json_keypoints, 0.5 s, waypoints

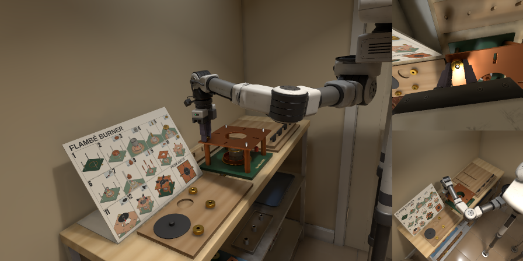R 713 226 134, 0 0 -100, 8 -100 0, 27. Base. Camera 176 1033 482, 56 -77 -31, -82 -56 -10
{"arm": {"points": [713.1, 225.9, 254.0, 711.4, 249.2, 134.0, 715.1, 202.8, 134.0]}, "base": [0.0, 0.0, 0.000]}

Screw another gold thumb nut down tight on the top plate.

{"arm": {"points": [713.2, 225.7, 264.0, 710.7, 256.8, 144.0, 715.8, 195.0, 143.9]}, "base": [-0.6, -0.2, 0.000]}
